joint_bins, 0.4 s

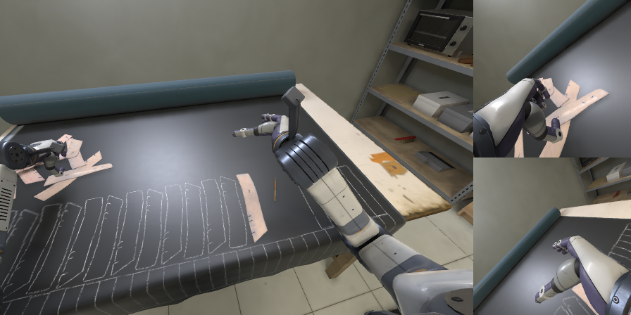R joints 32 28 -25 141 1 -97 120, 535 -159 253, 76 55 -34, 56 -82 -9, 96, tips 15 -12 123, 21 106 124, 4 106 125, -13 107 122, -28 104 102. L joints 42 34 -9 73 30 -62 5, 724 442 71, 24 3 -97, -96 -12 -24, 30, tips 16 -16 107, 16 -78 108, 6 -44 74, -10 -40 66, -21 -39 60. Torso joints 689. Base. Head -14 43. Camera 129 -19 537, 71 -17 -68, -23 -97 0

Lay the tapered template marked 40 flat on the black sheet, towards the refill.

128 128 127 129 127 127 128 255 128 128 128 128 128 128 128 128 128 128 128 128 128 128 128 159 103 107 75 117 114 128 81 128 128 128 128 128 128 128 128 128 128 128 128 128 128 128 128 128 128 128 128 128
